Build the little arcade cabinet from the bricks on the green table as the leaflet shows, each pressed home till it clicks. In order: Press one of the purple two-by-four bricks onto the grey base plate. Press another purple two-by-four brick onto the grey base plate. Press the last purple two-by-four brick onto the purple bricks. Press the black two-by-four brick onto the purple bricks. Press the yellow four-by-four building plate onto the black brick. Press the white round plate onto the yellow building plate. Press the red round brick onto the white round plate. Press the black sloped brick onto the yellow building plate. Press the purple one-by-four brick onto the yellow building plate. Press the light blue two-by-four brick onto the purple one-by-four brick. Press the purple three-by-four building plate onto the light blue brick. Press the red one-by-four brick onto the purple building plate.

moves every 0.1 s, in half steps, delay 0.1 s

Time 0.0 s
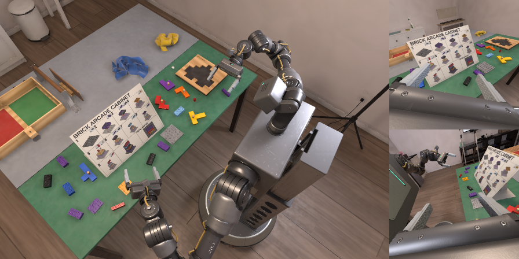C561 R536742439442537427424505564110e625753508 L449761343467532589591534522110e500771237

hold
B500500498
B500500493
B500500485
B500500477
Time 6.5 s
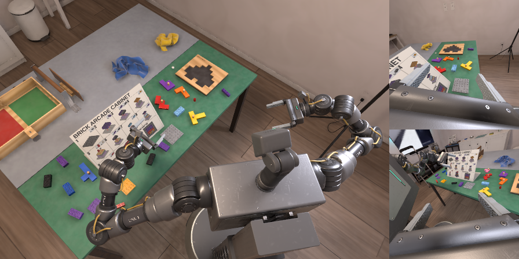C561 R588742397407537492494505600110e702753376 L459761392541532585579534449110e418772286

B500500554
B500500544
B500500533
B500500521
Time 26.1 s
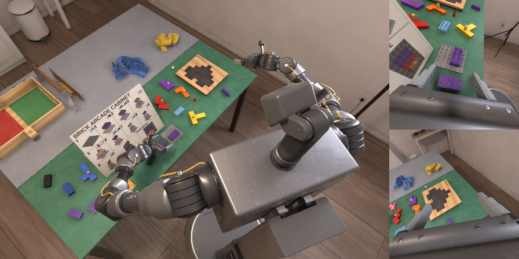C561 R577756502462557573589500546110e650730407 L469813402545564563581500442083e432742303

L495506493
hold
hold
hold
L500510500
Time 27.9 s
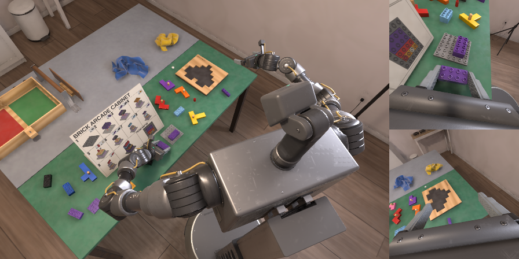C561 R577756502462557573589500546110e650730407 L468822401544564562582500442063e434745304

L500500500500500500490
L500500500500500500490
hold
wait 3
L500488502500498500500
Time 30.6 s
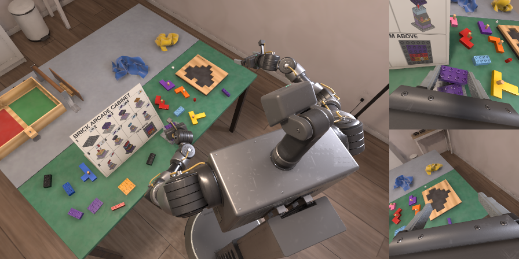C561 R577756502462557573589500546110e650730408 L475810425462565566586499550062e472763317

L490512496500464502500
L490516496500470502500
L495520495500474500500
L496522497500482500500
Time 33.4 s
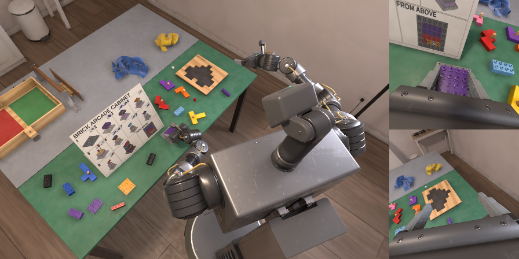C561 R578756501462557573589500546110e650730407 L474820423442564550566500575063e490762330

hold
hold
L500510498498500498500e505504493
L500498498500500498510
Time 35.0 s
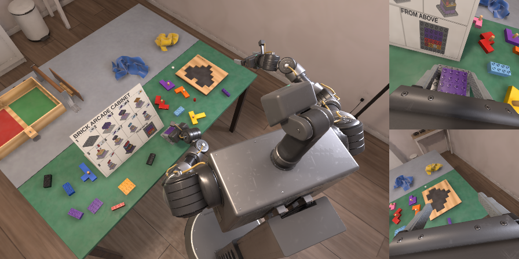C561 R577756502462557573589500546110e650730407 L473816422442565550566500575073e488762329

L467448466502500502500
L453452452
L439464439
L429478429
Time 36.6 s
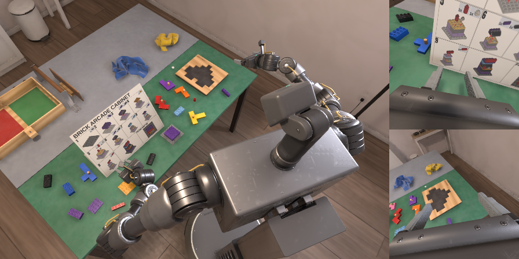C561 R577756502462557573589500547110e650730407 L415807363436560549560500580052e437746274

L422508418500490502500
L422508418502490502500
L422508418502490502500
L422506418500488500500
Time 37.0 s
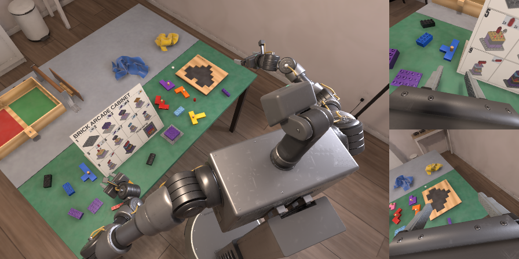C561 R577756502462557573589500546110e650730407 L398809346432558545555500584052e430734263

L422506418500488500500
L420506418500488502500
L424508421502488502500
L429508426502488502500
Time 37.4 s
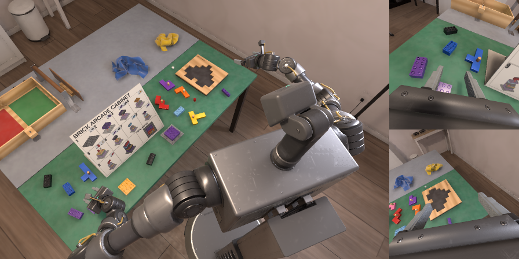C561 R577756502462557573589500546110e650730407 L381810328428557539547500588052e425724257

L434508430500488502500
L445510440500490502500
L459510455500492502500
L472508471
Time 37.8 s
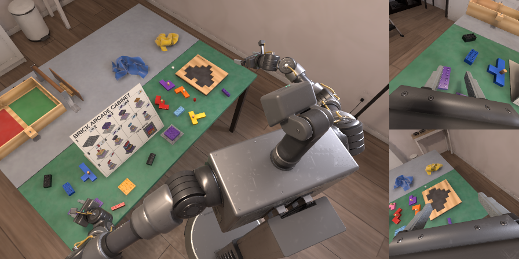C561 R577756502462557573589500546110e650730407 L368812315424556534540500592052e424720254

L485506483500496500500
L493504491
hold
hold
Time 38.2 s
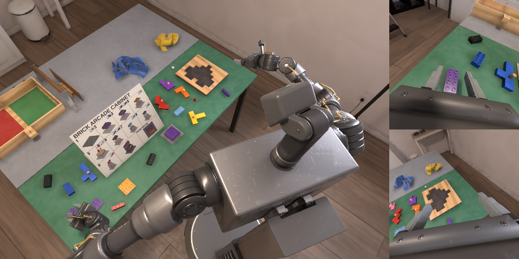C561 R577756502462557573589500546110e650730407 L365813311423556532538499592052e424721254

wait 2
L500510500
L500522502
L500530502
L500532502
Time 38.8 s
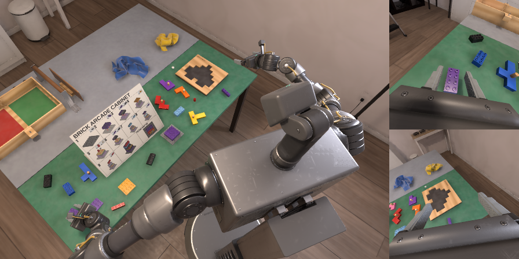C561 R577756502462557573589500546110e650730407 L365816311423556532538500592052e425723255

L502526500498500500500
L502514500
hold
hold
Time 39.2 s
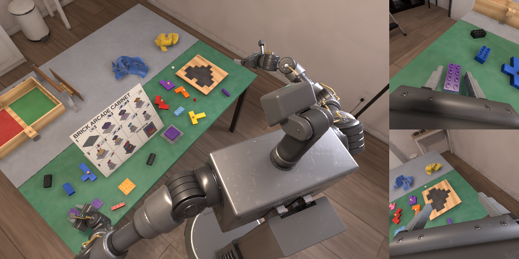C561 R577756502462557573589500546110e650730407 L365821312423556531538500592052e428728257

L500500500500500500460
L500500500500500500460
L500500500500500500460
L500498500500500500468
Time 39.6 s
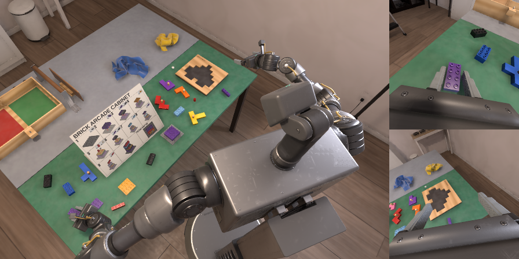C561 R577756502462557573589500546110e650730407 L365821312423556531538500592032e428728257

hold
hold
hold
L504490503500502500500
L507478507
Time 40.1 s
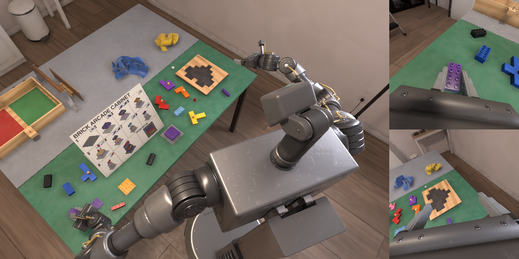C561 R577756502462557573589500546110e650730407 L365821312423556531538500592030e428728257

L517466517500504500500
L530460529500506500500
L543460544500510500500
L556466556500514500500
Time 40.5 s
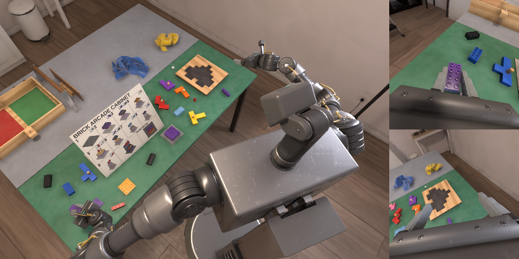C561 R577756502462557573589500546110e650730407 L368815315424556534541500591030e425723255

L566474568502516500500
L571482574502516500500
L576490577500518500500
L576494577500518500500
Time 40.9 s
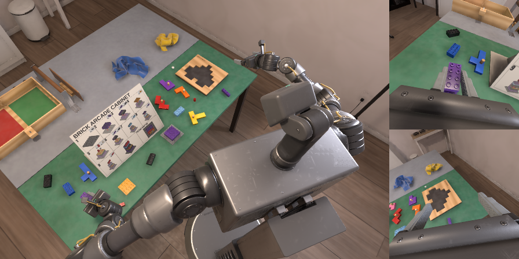C561 R577756502462557573589500546110e650730407 L382809329429556542550500586030e424723256

L578498580502518500500
L580500578502516500500
L578500578500514500500
L576500577500514500500
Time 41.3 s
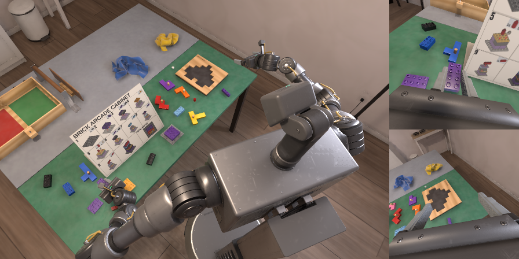C561 R577756502462557573589500546110e650730407 L399808346434556550561500579030e429732261

L577500575500512500500
L579500576500510500500
L579498576502508500500
L577498575502508500500
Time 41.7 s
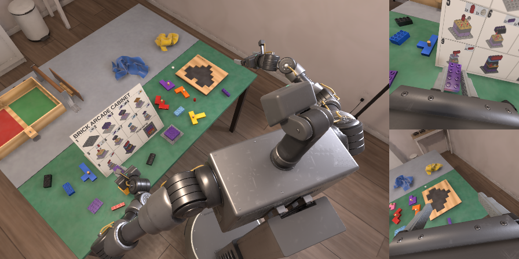C561 R577756502462557573589500546110e650730407 L416808362439556556568501574030e436743269

L577500575500506500500
L577500573
L577500573
L577500573
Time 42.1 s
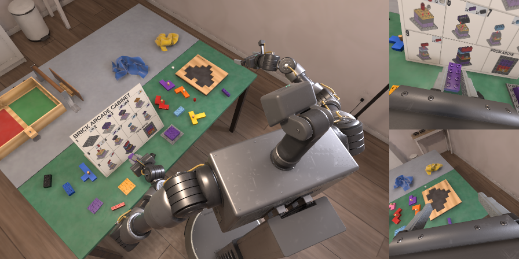C561 R577756502462557573589500546110e650730407 L433808378441556558571500571030e447755281

L577500573
L577500573500498500500
L575500573500496500500
L575500571500494500500
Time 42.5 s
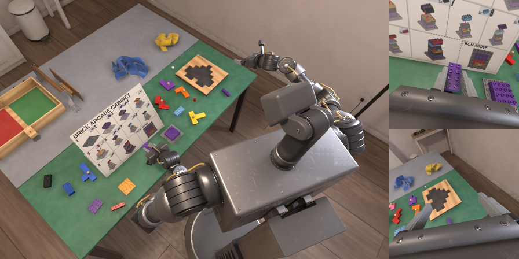C561 R577756502462557573589500546110e650730407 L449808394441556558570500571030e463763298

L574502569
L568504566500496500500
R500498500 L559506558500496500500
L551510547500496500500
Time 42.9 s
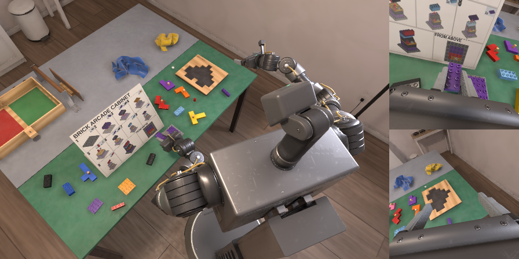C561 R577756502462557573589500546110e650730407 L463809408439556556568501573030e481766315

L535514532
L521514520
L509512508
L504508503
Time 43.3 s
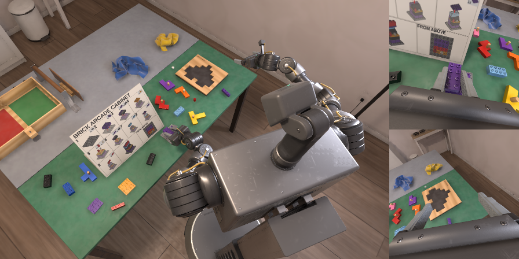C561 R577756502462557573589500546110e650730408 L473811417437556555566501575030e490765323

hold
L500500500
hold
hold
hold
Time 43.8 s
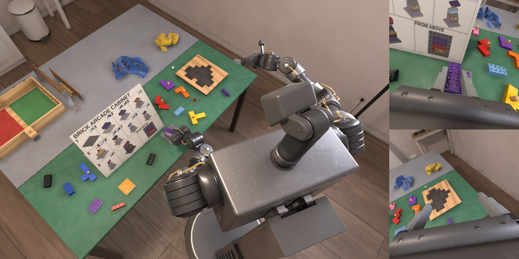C561 R577756502462557573589500546110e650730408 L474812418438556555566501575030e491765324

L500504500500498498500
L502508500
L502508498500500498500
L500506498
L498504502
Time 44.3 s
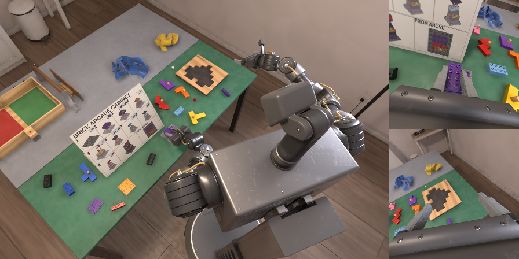C561 R577756502462557573589500546110e650730408 L474814417438556554566500575030e492765324

L498502502
L500502498
L503502494
L502502498
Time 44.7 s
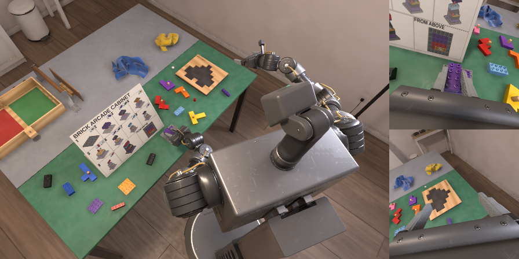C561 R577756502462557573589500546110e650730408 L474814418438556555566499575030e492765324

L502502502
L499502504
L497504504
L498510500
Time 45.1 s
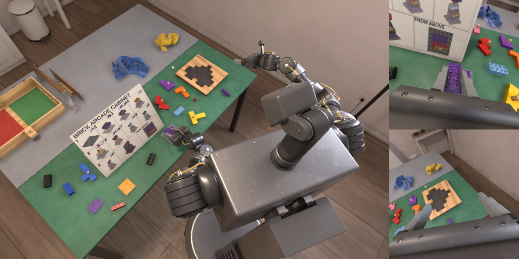C561 R577756502462557573589500546110e650730408 L474814418438556555566499575030e492765324

L500516498498500500500
L501524496494500497500
L501530496
L501526496492500497500
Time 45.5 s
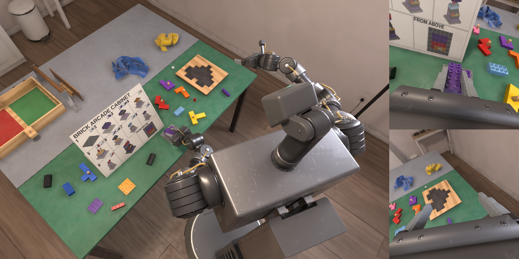C561 R578756501462557573589500546110e650730408 L474815418438556555566499575031e492764324

hold
hold
L501512496497500495500
L499502496500500498510
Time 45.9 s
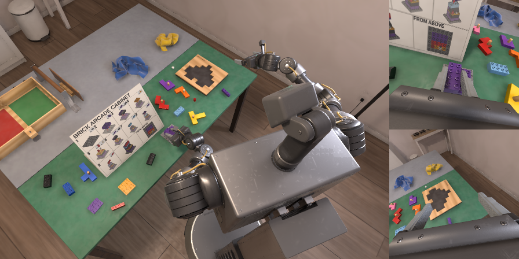C561 R578756501462557573589500546110e650730408 L474815418437556554566500575031e493764325

L498498498
hold
hold
hold
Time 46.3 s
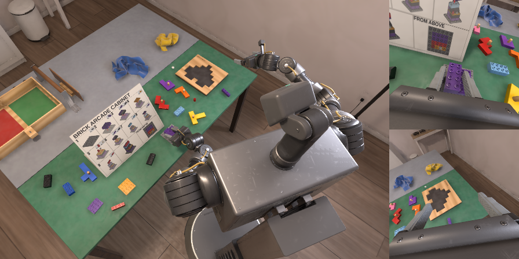C561 R577756502462557573589500546110e650730408 L474815418438556555566500575041e492765324

hold
hold
hold
Le491498503
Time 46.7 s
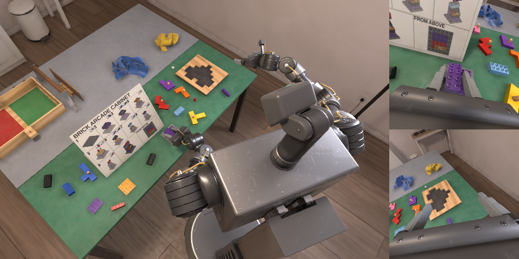C561 R577756502462557573589500546110e650730408 L474815418438556554566500575041e492765324

Le474494512
Le456488521
Le449482526
Le451478528
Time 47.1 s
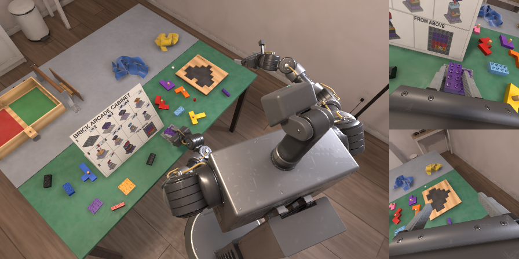C561 R577756502462557573589500546110e650730408 L475815417438556555566499575041e487763326

Le452476531
Le454476531
Le454474531
Le459472530
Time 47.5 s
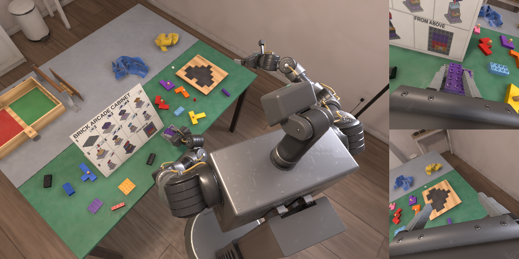C561 R577756502462557573589500546110e650730408 L474815417438556555566499575041e477758333

Le461470530
Le461470528
Le464470524
Le468470523
